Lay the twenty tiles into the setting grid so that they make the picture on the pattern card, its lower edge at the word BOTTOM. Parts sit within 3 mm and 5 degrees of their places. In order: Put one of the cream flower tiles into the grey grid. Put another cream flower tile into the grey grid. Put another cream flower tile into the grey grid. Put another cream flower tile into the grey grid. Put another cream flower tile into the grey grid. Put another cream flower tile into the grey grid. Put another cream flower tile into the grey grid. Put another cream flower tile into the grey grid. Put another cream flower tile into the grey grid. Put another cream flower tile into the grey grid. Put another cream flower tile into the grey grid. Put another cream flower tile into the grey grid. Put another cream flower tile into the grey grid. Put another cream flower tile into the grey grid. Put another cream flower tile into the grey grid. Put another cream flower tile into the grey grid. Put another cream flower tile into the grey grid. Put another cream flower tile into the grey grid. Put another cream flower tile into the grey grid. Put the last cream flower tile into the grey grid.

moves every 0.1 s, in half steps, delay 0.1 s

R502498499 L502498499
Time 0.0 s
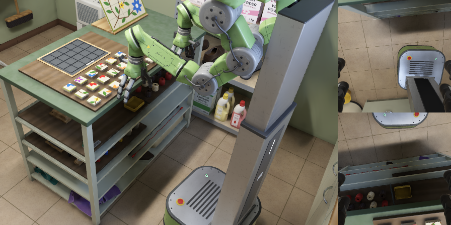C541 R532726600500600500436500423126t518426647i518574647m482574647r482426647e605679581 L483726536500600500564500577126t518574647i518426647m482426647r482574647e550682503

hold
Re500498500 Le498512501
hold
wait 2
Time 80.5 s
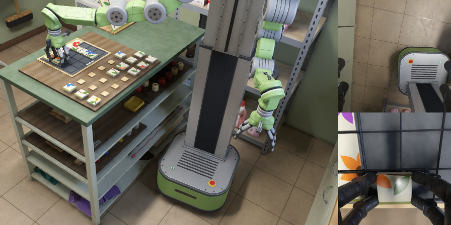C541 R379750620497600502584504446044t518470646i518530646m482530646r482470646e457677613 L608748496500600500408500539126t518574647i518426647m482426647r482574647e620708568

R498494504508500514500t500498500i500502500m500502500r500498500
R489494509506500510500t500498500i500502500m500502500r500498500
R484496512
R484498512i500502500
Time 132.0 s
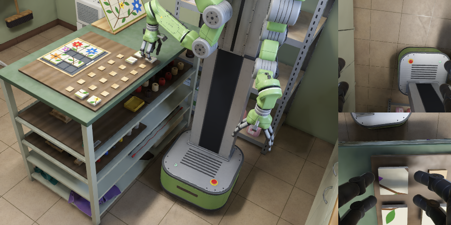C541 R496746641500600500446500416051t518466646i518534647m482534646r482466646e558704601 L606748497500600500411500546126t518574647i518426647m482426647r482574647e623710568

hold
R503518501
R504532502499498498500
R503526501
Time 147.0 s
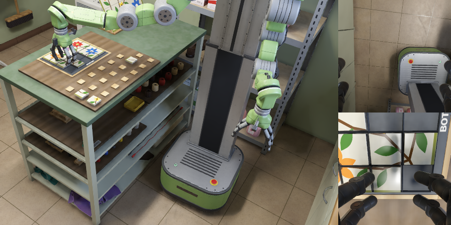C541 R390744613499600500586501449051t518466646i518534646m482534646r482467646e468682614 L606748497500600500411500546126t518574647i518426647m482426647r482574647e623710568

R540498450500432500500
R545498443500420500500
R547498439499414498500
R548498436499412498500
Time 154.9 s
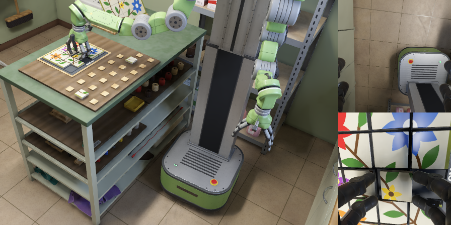C541 R401749636489599508583514447049t518467646i518532646m482532646r482468646e484697622 L606748497500600500411500546126t518574647i518426647m482426647r482574647e623711568

R500498504r500499500
Ri500501500
hold
R504494500499500498500t500499500
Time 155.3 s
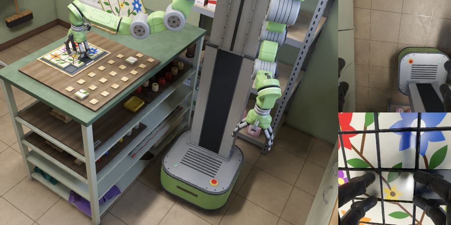C541 R400749637489599508583514447050t518467646i518533646m482533646r482467646e483696622 L606748497500600500411500546126t518574647i518426647m482426647r482574647e623711568

R514478492493500488500
R527464486485502479500
R536470490488512484500m500501500
R545486497495524491500
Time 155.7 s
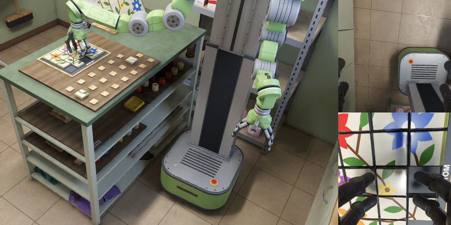C541 R403746635497600503584504446051t518466646i518533646m482533646r482467646e481693623 L606748497500600500411500546126t518574647i518426647m482426647r482574647e623711568

R567496499498542497500
R592498501500560500500
R609498502500570500500
R616500503499576498500
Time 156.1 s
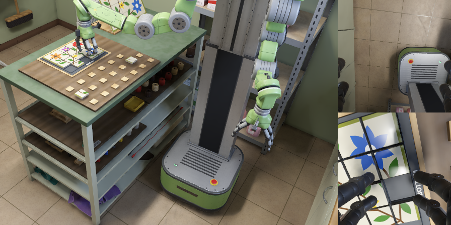C541 R416744635499600501564501424051t518466646i518534646m482534646r482467646e491698622 L606748497500600500411500546126t518574647i518426647m482426647r482574647e623711568

R617500504498578497500
R616502503498578497500
R616502503499578498500
R616502503501578497500
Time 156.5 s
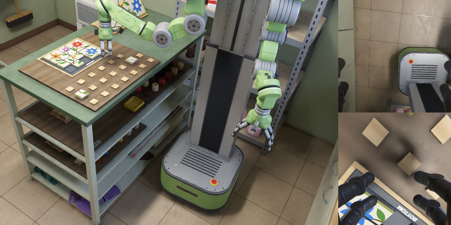C541 R441744635499600500513500401051t518466646i518534646m482534646r482467646e513705620 L606748497500600500411500546126t518574647i518426647m482426647r482574647e623711568

R611500503500574496500
R602502502498568497500
R576506503498552497500
R550512502500534496500
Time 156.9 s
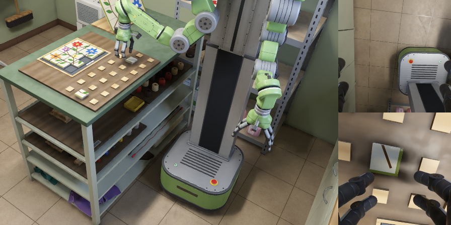C541 R464744636499600500460500408051t518466646i518534646m482534646r482467646e533709616 L606748497500600500411500546126t518574647i518426647m482426647r482574647e623711568

R524510502501518497500
hold
hold
hold
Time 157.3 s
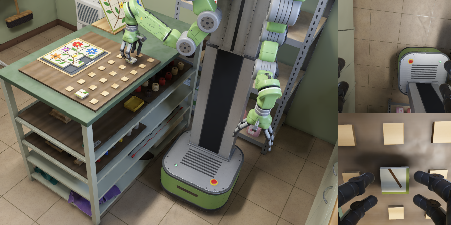C541 R470745636500600500446500416051t518466646i518534646m482534646r482467646e539710614 L606748497500600500411500546126t518574647i518426647m482426647r482574647e623711568

hold
hold
R502520499
R500536500498498501500e508518498
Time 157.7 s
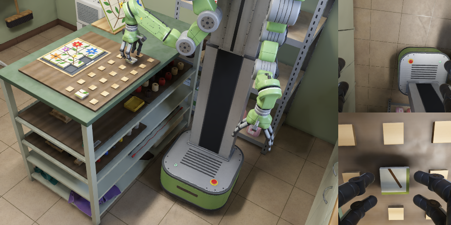C541 R470746636500600500446501416051t518466646i518534646m482534646r482467646e539710614 L606748497500600500411500546126t518574647i518426647m482426647r482574647e623711568

R500530500e508510498
R501516502t500502500i500498500m500498500r500502500e506502499
R503508501t500504500i500495500m500495500r500505500e504498500
Re503496498
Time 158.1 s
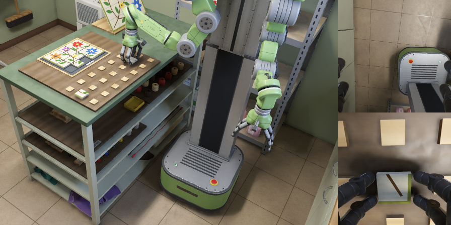C541 R470752636500600500447500415049t518467646i518533646m482533646r482467646e540712614 L606748497500600500411500546126t518574647i518426647m482426647r482574647e623711568

Rt500504500i500495500m500495500r500505500
Rt500500501i500499500m500499500r500501500
Rt500506499i500490498m500490498r500510498
Rt500512497i500481495m500481495r500519495
R501498502t500516495i500476493m500476493r500524492
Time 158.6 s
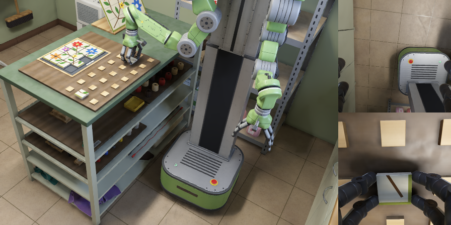C541 R471752636500600500447500415044t518470647i518530646m482530646r482470647e541712614 L606748497500600500411500546126t518574647i518426647m482426647r482574647e623711568

R501482502m500478493
R497466499i500478493
R484462493500490500500
R466468486500476500500
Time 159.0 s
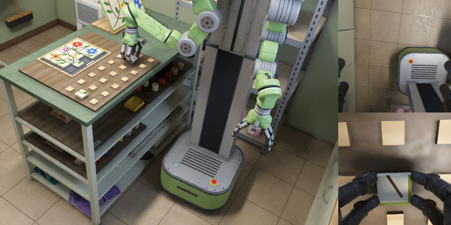C541 R470748636500600500447500415041t518471646i518528646m482529646r482471646e540710614 L606748497500600500411500546126t518574647i518426647m482426647r482574647e623711568

R435482474500458500500
R406494461500440500500
R391500454500430500500
R384500451498424501500
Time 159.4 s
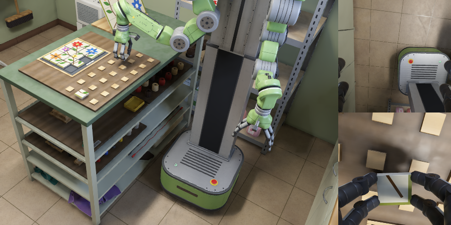C541 R457744630501600500474500403041t518471646i518528646m482529646r482471646e528706617 L606748497500600500411500546126t518574647i518426647m482426647r482574647e623711568

R383498449498422501500
R383496449499422503500
R383496449498422504500
R384496451498424504500
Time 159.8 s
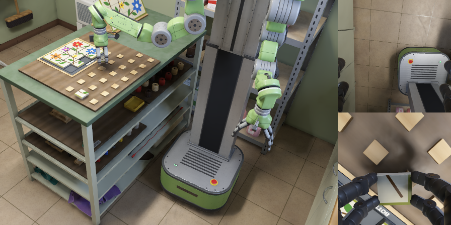C541 R432745619502600500530500405041t518471646i518528646m482529646r482471646e505702616 L606748497500600500411500546126t518574647i518426647m482426647r482574647e623711568

R390496452499428505500
R399498456499432505500
R425506468498448504500
R451510480500466504500
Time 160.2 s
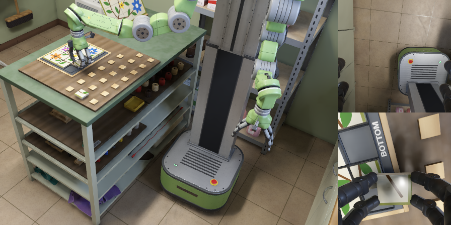C541 R408745609502600500575499434041t518471646i518528646m482529646r482471646e483693613 L606748497500600500411500546126t518574647i518426647m482426647r482574647e623711568

R479508492500484504500
hold
R503500501
hold
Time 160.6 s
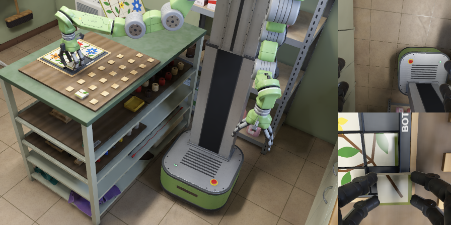C541 R401747606501600501585499447041t518471646i518528646m482529646r482471646e477690611 L606748497500600500411500546126t518574647i518426647m482426647r482574647e623711568

R501500502
R501512502499500503500
R502524503
R504520502499502503500
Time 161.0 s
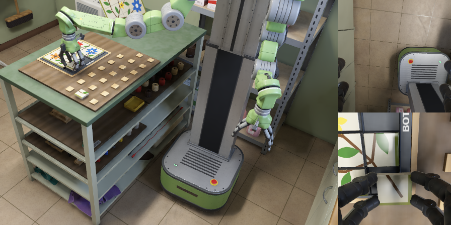C541 R401748606500600500584500447041t518471646i518528646m482529646r482471646e478691611 L606748497500600500411500546126t518574647i518426647m482426647r482574647e623711568

R504508502t500511497i500483495m500483495r500517495
R503498501501500502500t500504499i500494499m500494499r500506499
R503492501503500505500t500499500i500501500m500501500r500499500
R503490498507500512500t500499500i500501500m500501500r500499500
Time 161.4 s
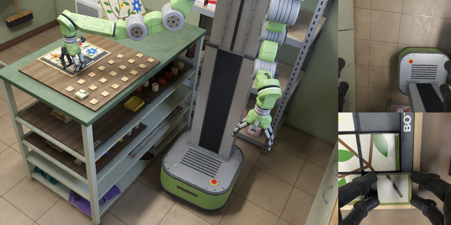C541 R401751606499600500584501446042t518471646i518529646m482529646r482471646e479693611 L606748497500600500411500546126t518574647i518426647m482426647r482574647e623711568

R503492501509500515500t500498500i500502500m500502500r500499500
R496492505508500514500t500498500i500502500m500502500r500498500
R489494509505500509500t500498500i500502500m500502500r500498500
R484498512503500505500i500502500m500502500r500498500
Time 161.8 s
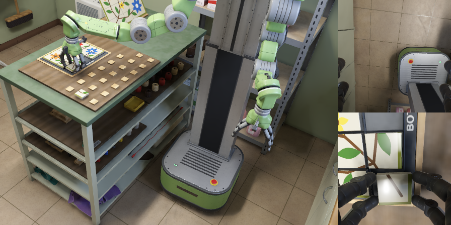C541 R400749606490599506583512446047t518468646i518531646m482532646r482469646e483696610 L606748497500600500411500546126t518574647i518426647m482426647r482574647e623711568

R485500514
R492498510i500501500
Ri500501500r500499500
hold
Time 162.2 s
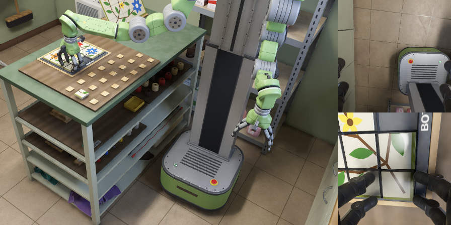C541 R397749609488599507583514446050t518467646i518533646m482533646r482467646e481695611 L606748497500600500411500546126t518574647i518426647m482426647r482574647e623711568

hold
hold
R514480492492498486500t500499500
R526462482484500477500
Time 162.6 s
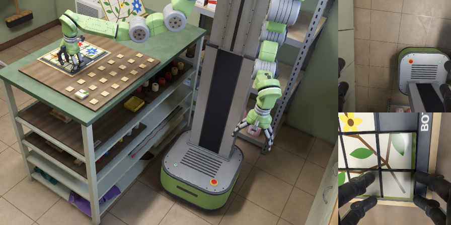C541 R397749609487599507583515446051t518467646i518534646m482534646r482467646e481695611 L606748497500600500411500546126t518574647i518426647m482426647r482574647e623711568

R525468476487512482500
R523486468495528491500
R527494444499552498500
R536496420500574500500
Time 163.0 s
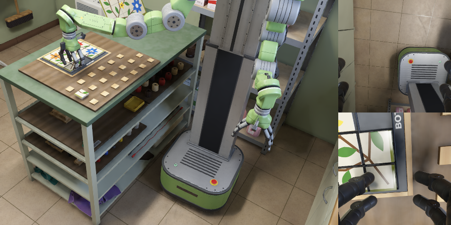C541 R402744603499600500579500438052t518466646i518534646m482534646r482467646e479691610 L606748497500600500411500546126t518574647i518426647m482426647r482574647e623711568

R542498407500588500500
R543498404500592500500
R543498402500594500500
R543500402499594498500
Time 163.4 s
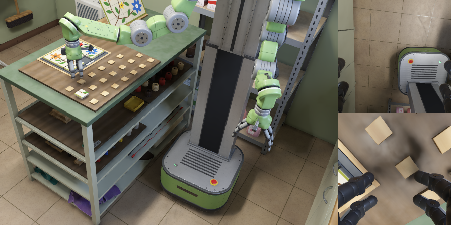C541 R410744584499600501529501404052t518466646i518534646m482534646r482467646e484696602 L606748497500600500411500546126t518574647i518426647m482426647r482574647e623711568

R542498407497590499500
R537498415498584501500
R529504436500564500500
R520508460499540498500
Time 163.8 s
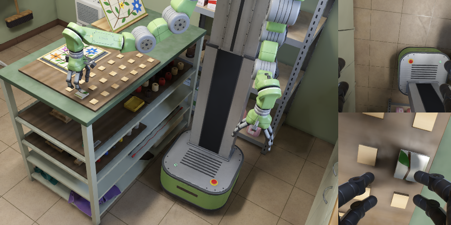C541 R418744564499600501463501407052t518466646i518534646m482534646r482467646e487698594 L606748497500600500411500546126t518574647i518426647m482426647r482574647e623711568

R510506482497520499500
hold
hold
hold
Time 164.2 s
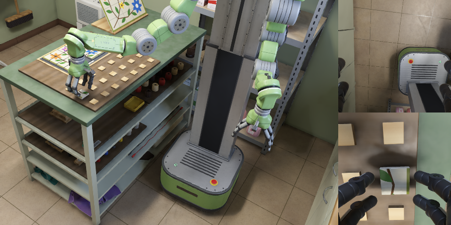C541 R420746558500600501446501416052t518466646i518534646m482534646r482467646e488699591 L606748497500600500411500546126t518574647i518426647m482426647r482574647e623711568

R503516501
R502532499
R503528498
R503514501498498501500t500502500i500497500m500498500r500502500
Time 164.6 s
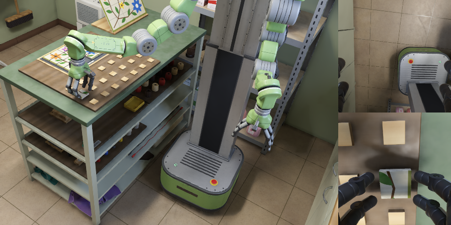C541 R420749558500600501446501416052t518466646i518534646m482534646r482467646e488700592 L606748497500600500411500546126t518574647i518426647m482426647r482574647e623711568

Rt500504500i500495500m500495500r500505500
R502502503t500504500
Rt500504500i500495500m500495500r500505500
Rt500499500i500499500m500499500r500501500
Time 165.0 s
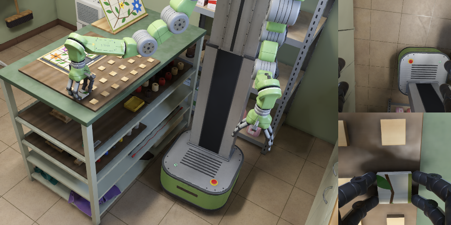C541 R420752558500600500447500415045t518469646i518531647m482531646r482470646e489701592 L606748497500600500411500546126t518574647i518426647m482426647r482574647e623711568

Rt500505499i500491498m500491498r500509498
Rt500512497i500482495m500482495r500518495
R503496501t500517495i500476492m500476492r500524492
R503480501i500477493m500477493
R502464503t500515496r500523493
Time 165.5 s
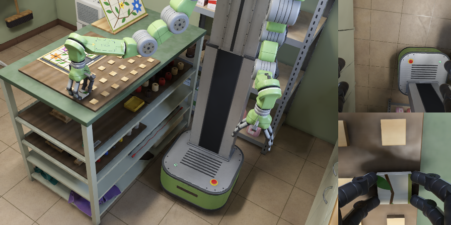C541 R420751558500600500447500415041t518471646i518528646m482529646r482471646e489701592 L606748497500600500411500546126t518574647i518426647m482426647r482574647e623711568

R501462518500490500500
R499468538500476500500
R496480568500458500500
R494492595500440500500
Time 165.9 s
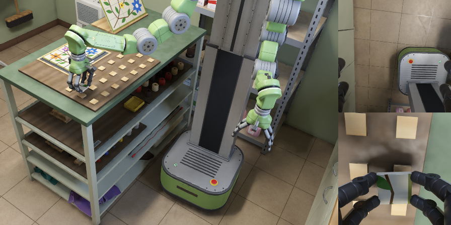C541 R420744564499600500458500409041t518471646i518528646m482529646r482471646e489700594 L606748497500600500411500546126t518574647i518426647m482426647r482574647e623711568

R493498609502430499500
R493498616502424499500
R492498619502422499500
R491498617500422500500
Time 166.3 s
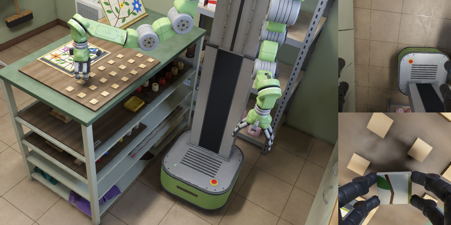C541 R418744587500600499509499400041t518471646i518528646m482529646r482471646e491700604 L606748497500600500411500546126t518574647i518426647m482426647r482574647e623711568

R491498617501424502500
R493498616503424501500
R494498614503426501500
R495500604502432499500
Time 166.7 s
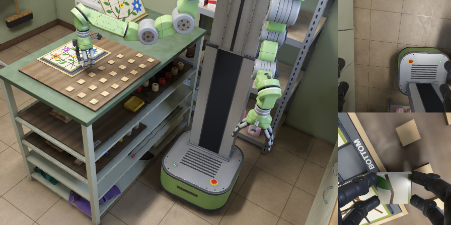C541 R416744612500600499561500421041t518471646i518528646m482529646r482471646e492698613 L606748497500600500411500546126t518574647i518426647m482426647r482574647e623711568

R495508578500448500500
R498514550501466502500
R502510522503484501500
hold
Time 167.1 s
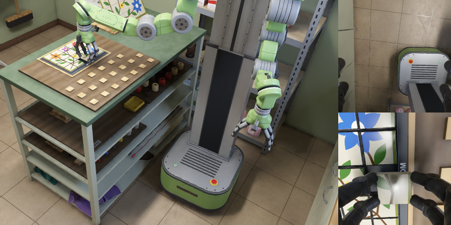C541 R415746627500600499584499446041t518471646i518528646m482529646r482471646e490696620 L606748497500600500411500546126t518574647i518426647m482426647r482574647e623711568

R503498501
R503498501
R503500501
R501512502
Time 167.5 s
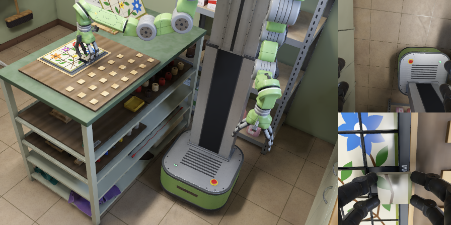C541 R415746627500600500584500446041t518471646i518528646m482529646r482471646e490697620 L606748497500600500411500546126t518574647i518426647m482426647r482574647e623711568

R502526503
R503522501
R503508501499500503500t500511497i500483495m500483495r500517495
R503496501500500504500t500504499i500494499m500494499r500506499
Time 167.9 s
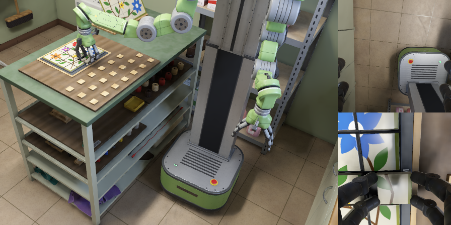C541 R415751627500600500584500446041t518471646i518528646m482529646r482471646e491698620 L606748497500600500411500546126t518574647i518426647m482426647r482574647e623711568

R505492501504500507500t500499500i500501500m500501500r500499500
R504490500507500512500t500499500i500501500m500501500r500499500
R503492501509500515500t500498500i500502500m500502500r500499500
R496494505508500514500t500498500i500502500m500502500r500498500
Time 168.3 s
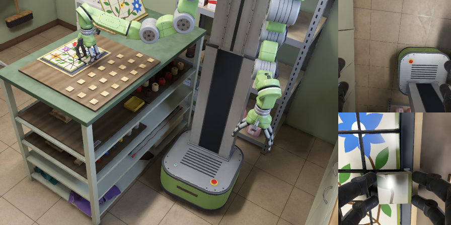C541 R415750628493600504584508446045t518469646i518531646m482531646r482469646e494700619 L606748497500600500411500546126t518574647i518426647m482426647r482574647e623711568

R489496509505500509500t500498500
R484496512503500505500i500502500r500498500
R484498512m500501500
R491498508m500501500
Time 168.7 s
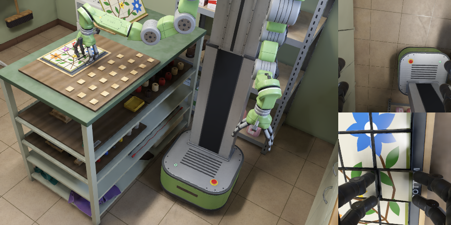C541 R412749629488599507583514447049t518467646i518533646m482532646r482468646e495702619 L606748497500600500411500546126t518574647i518426647m482426647r482574647e623711568

Ri500501500r500499500
hold
hold
hold
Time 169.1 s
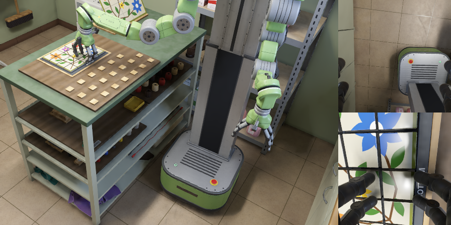C541 R411749630488599507583515447050t518467646i518533646m482533646r482467646e494701619 L606748497500600500411500546126t518574647i518426647m482426647r482574647e623711568

R516480492492500486500t500499500
R527462484486500476500t500496501i500503501m500504501r500497501
R524466474489500481500t500491501i500509501m500509501r500491501
R520480460t500490500i500510500m500510500r500490500e503484489
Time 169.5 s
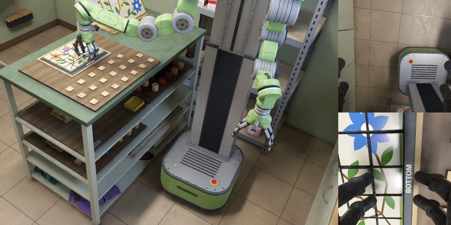C541 R414745627498600501584503446055t518464647i518535647m482535647r482465647e492698620 L606748497500600500411500546126t518574647i518426647m482426647r482574647e623711568

R526482431t500493500e520494474 Le500500500
R536478404e529500466 Le500504500
R542476388m500502500r500498500e530502461 Le500506500
R544476383e526498461 Le499504498
